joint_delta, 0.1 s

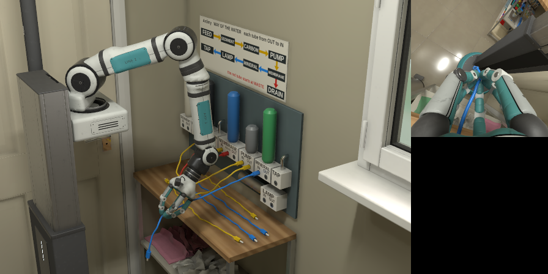R joints 38 63 111 -33 48 -77, 221 -252 945, -68 1 -74, 24 95 -21, 10, tips 0 -13 147, 12 -4 146, 7 11 147, -8 11 146, -12 -4 147. Torso joints 935. Base. Camera -578 -1834 1956, 48 79 -38, 85 -52 -1

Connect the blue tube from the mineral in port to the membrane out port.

R538489555438470535499t500501500i500500500m500500499r501500500l501500500
